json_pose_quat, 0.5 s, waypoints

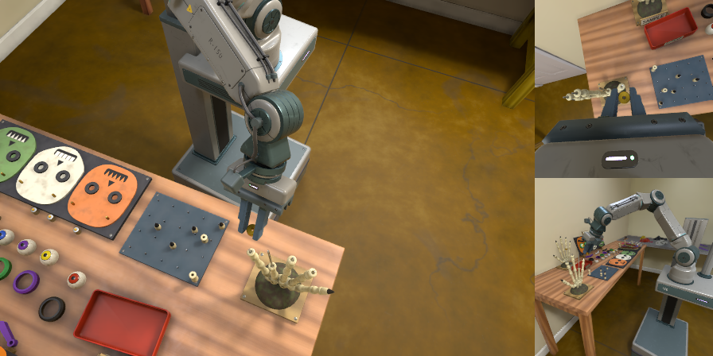R 351 -524 236, 10 -49 -86, -99 1 -12, 20. Base. Camera 474 -728 871, -20 43 -88, 88 48 3
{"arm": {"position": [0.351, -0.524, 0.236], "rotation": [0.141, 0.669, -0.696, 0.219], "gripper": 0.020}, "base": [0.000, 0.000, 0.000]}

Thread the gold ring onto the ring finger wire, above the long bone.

{"arm": {"position": [0.389, -0.522, 0.266], "rotation": [0.120, 0.707, -0.654, 0.240], "gripper": 0.000}}
